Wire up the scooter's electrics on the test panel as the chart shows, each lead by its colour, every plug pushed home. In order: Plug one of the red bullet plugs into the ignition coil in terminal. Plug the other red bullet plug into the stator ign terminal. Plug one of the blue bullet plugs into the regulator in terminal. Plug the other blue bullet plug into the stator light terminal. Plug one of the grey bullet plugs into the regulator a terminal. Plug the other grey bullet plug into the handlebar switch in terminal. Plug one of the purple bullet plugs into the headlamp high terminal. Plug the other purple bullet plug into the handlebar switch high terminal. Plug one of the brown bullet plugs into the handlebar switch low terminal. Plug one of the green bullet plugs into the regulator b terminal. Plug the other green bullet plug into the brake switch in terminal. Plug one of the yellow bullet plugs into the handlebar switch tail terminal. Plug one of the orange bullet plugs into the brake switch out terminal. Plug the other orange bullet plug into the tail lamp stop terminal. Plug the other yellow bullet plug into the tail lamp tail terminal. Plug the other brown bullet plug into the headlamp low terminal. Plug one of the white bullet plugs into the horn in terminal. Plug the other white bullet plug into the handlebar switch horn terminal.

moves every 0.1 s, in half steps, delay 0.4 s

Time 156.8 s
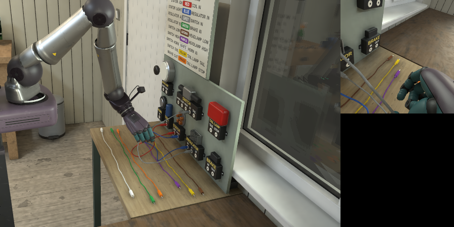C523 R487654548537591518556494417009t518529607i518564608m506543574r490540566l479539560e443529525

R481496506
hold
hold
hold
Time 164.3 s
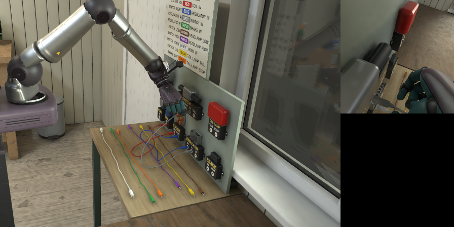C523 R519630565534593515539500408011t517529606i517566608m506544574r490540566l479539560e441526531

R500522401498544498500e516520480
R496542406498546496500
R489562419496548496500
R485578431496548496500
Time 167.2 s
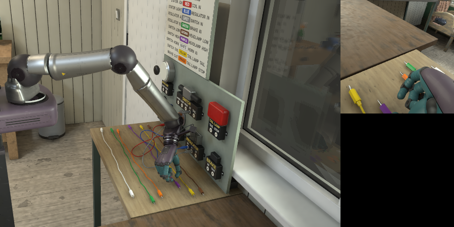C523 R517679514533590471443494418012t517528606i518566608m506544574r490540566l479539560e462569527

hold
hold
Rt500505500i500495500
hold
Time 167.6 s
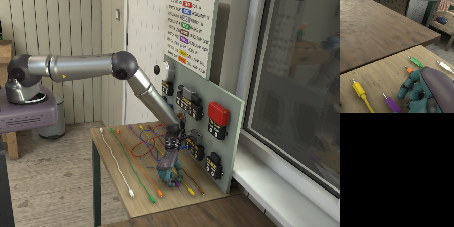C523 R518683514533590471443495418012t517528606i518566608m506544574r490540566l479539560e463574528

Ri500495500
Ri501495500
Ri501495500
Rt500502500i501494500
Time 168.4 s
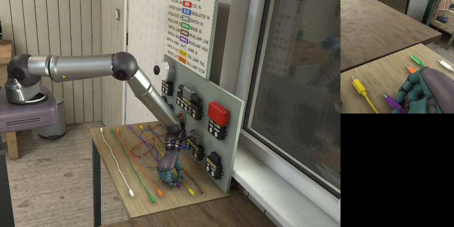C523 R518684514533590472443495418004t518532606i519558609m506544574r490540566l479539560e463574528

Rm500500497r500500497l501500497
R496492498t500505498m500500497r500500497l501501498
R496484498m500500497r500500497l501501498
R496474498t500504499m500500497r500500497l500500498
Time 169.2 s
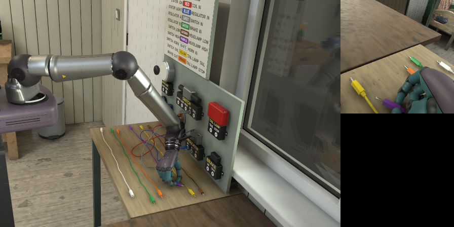C523 R518683514533590471443495418000t517534606i519555608m506544569r490540561l479540555e463573527

hold
hold
R498498500m500500501r500500501
hold
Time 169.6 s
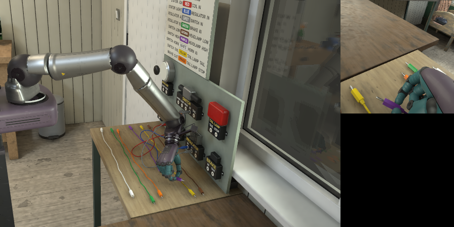C523 R517676514533590471443495418000t517535606i519555608m506544566r490541559l479541553e462568526

hold
R472490505498496500500t501504498i501495497
R447482512498492500500m500501498r500501498l500501498
R416472519496486500500t500505498i501494497m500500497r500501497
R396464523496482500500t500505498m500500497l500501498
R382460529494480503500m500501497r500501498l500501498
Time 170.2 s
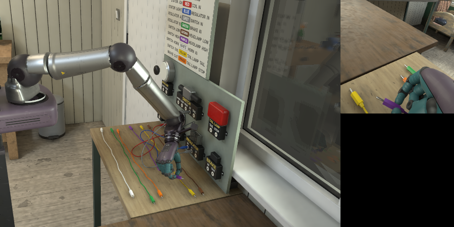C523 R517675513533590471443495418000t517535606i519555608m506544568r490542560l478540554e462566526

R375458533494480503500t500506497i501493496
R374458544494478503500t501508497
R377458553494478503500t501509496i502491495r500500499e473440529
R380460563494478503500t501510495i502490494
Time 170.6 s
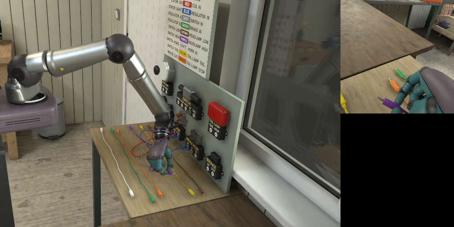C523 R506672516535589472448494415000t517535606i519555608m506544565r490542558l478541552e459557526

R387462572494480505500t501511495i502489493
R394466584496480504500t501511494
R403468593494480503500
R412472602494478503500
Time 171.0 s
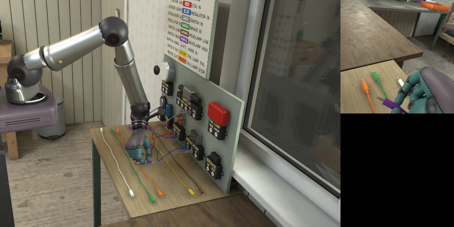C523 R486665522538589474460490409000t517535606i519555608m506545563r490543556l478542551e454544530

R421472609494478503500
R428476614496478502500e488504580
R432476618496478502500e486510580
R434478620494478503500
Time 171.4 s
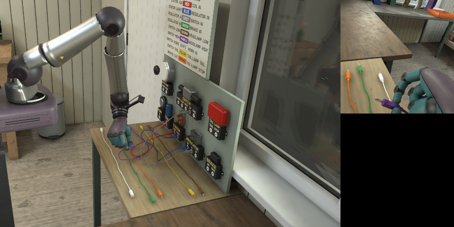C523 R466658538539589476473487405000t517535607i523554608m506545563r490543556l478542551e450538542

R436478619494478503500
R438478621494478503500
R440478621496478502500t503511494i498489493
R447476622496478502500
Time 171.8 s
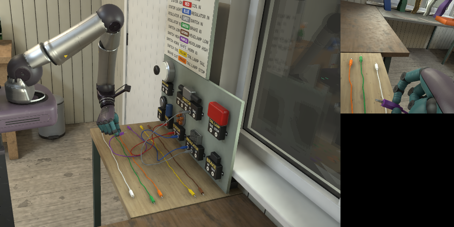C523 R455655554541589478484484403000t517535607i523554608m506545563r490543556l478542551e448538552

R459472623496478502500t502508496i498492495
R485464624496478502500t502505497i499495497e472512559
R513458619496478502500t502506497
R547454606494478503500i501495497
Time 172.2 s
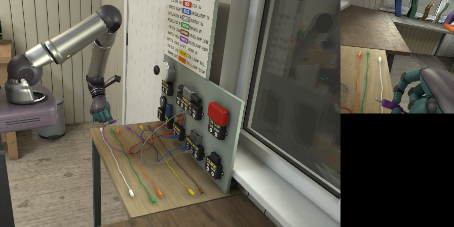C523 R444650577543588481498480402000t517535607i521554608m506545563r490543556l478542551e442541570

R576452589494478503500t501508496i501494496
R600452568496478502500t501509496i501493496
R614452552496476500500t502510495i502492495
R623452541496476500500t502511494i502491494
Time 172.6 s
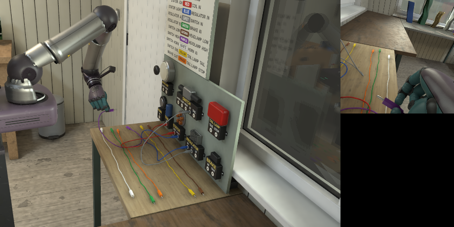C523 R441646595543589484509478403000t518534607i519554608m506545563r490543556l478542551e439542578

R627454537496476500500t501512494i502490494
R626456535496478500500i502489493
R622464533496478500500
R608482531496480500500
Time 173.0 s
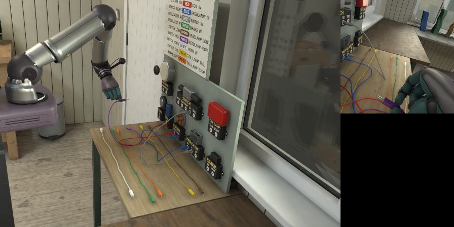C523 R455638609543589486521475406000t518535607i519555608m506545563r490543556l478542551e437541578

R594500528498482500500
R571510523498488500500
R554510516
R531506509
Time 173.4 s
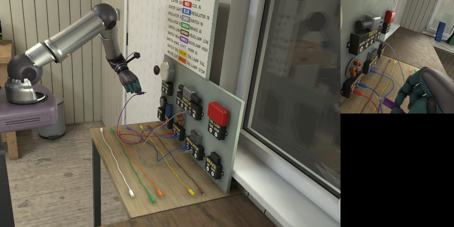C523 R475631616544589489533473410000t518535607i519555608m506545563r490543556l478542551e439540576

Rt501508496i501493496
Rt501505497i501495497
hold
hold
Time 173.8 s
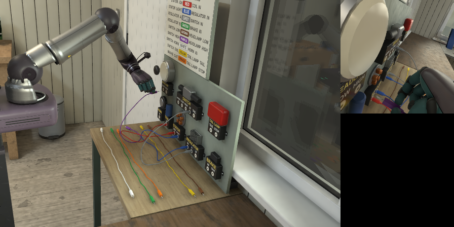C523 R489632621544589491540471413000t518535607i519555608m506545563r490543556l478542551e441544577

hold
hold
R500498496
hold
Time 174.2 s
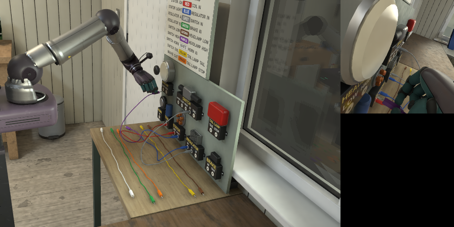C523 R491632622544589491541471413000t518534607i519555608m506545563r490543556l478542551e441545578

hold
R510500497498496500500
R518502498498494500500
R524502501498494500500
R524500503
R521500504
R514500503
R510500503
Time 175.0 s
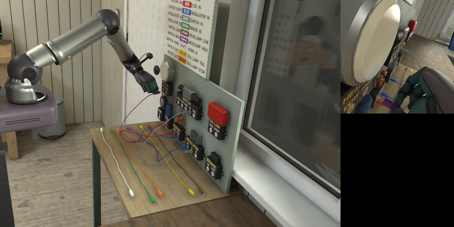C523 R493632622544589491542471414000t518534606i519554608m506545563r490543556l478542551e441546577

R508498501
R506496501
R504492502
R502490502
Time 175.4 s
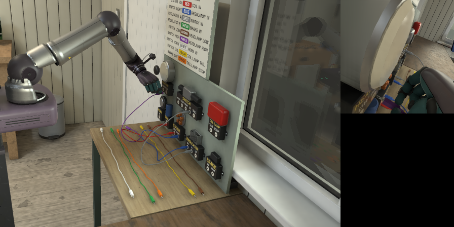C523 R496633623544589491543470415000t518534606i519554608m506545563r490543556l478542551e442547578

R500490500
R500492500t500507497i501494496
Rt501508496i502493495
Rt501509496i502492495
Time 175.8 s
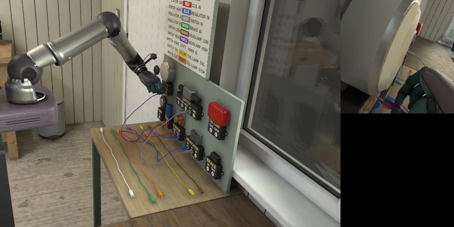C523 R497632623544589492543470415000t518534606i519555608m506545563r490543556l478542551e442548578

Rt502510495i502490494
Rt501511494i501489493
hold
R500498500t502517490i502483488
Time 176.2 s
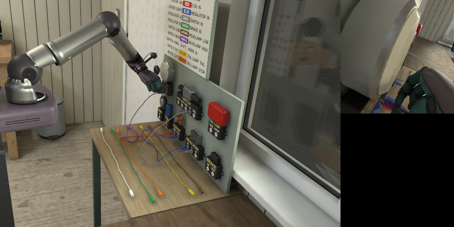C523 R497631624544589491543470415000t517535606i519555608m506545563r490543556l478542551e442547578

R501496506t503521487i499479484
R499498508i500479483
R502496504t505518489i503482487
R504496504
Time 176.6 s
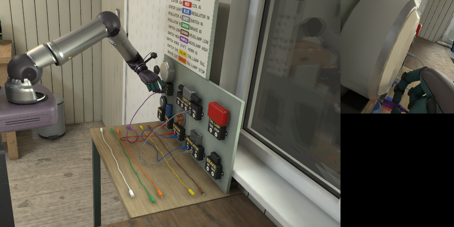C523 R497631623544589491543470415001t518535607i524556609m506545563r490543556l478542551e442547578

R508496503t505520488i505481486
R511496505t505522486i505479484
R513496507
R513496507i505479483
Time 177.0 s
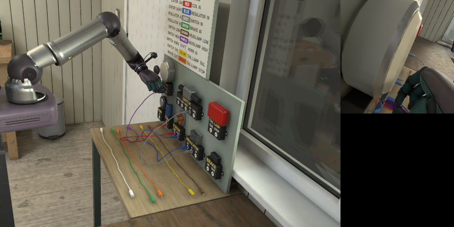C523 R497631625544589491543470415000t516535606i519555609m506545563r490543556l478542551e441548579

R513494507
R515494508
R517496508
R517496508
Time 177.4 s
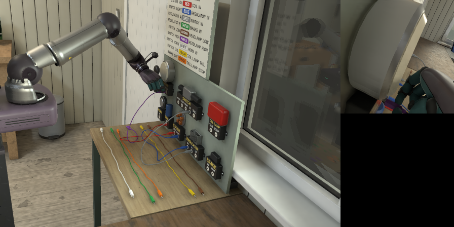C523 R498631625544589491543470415000t516536606i518555609m506545563r490543556l478542551e442549579

R515496508
hold
hold
R502496500t506519488i505480485
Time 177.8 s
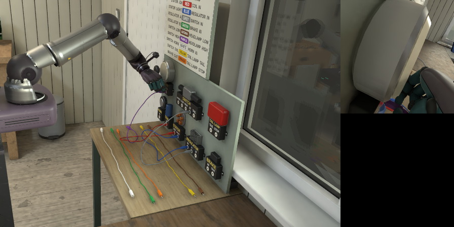C523 R499631626544589491543470415000t515536606i518556609m506545563r490543556l478542551e442550580

R497498494500500500500t504513492i503486490
R495498494t501505498i501495497
R495498494t500499500i500501500
Rt500497500i500503500
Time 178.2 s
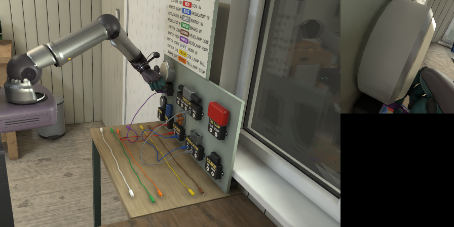C523 R500631626544589491543470415000t515536606i518556609m506545563r490543556l478542551e442550580

Rt500494502i500505500
Rt501492501i499509499m500499505r500498503l501498502
Rt502497500i499505499m500500506r500497504l500499503
Rt502501499m500500506r500500505l501498506
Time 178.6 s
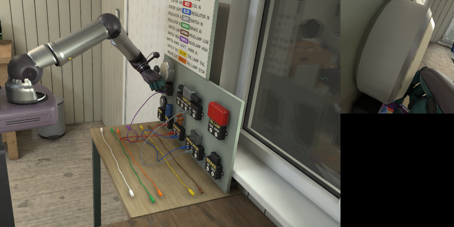C523 R500631626544589491543470415001t515535606i518557610m506545563r490543556l478542551e442549580

Ri500499499m500500506r500499503l500499503
R498498496m500499505r500500502l501498503
Rr500500502l501499503
R493492495r500500502
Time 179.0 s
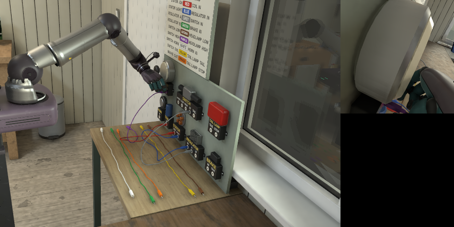C523 R500631626544589491543470415010t516529607i518564609m506545568r490541559l478541553e442549580

R489484493t501499500i500501500m500500501r500500502
R475476489r500500502l500500501
R460472482500498500500r500500502
R441480478502488502500t500499500e493456469
